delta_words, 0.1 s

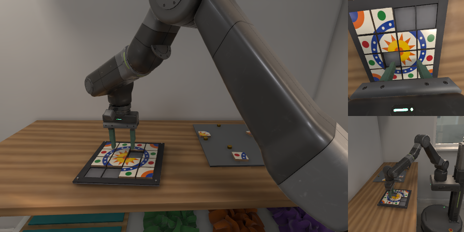R -171 334 604, 0 100 0, -100 0 2, 57. Base. Camera 387, 1 34 94, 100 -3 0

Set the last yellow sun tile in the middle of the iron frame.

R right 38 up 10 away 22 ccw 1 B500500500
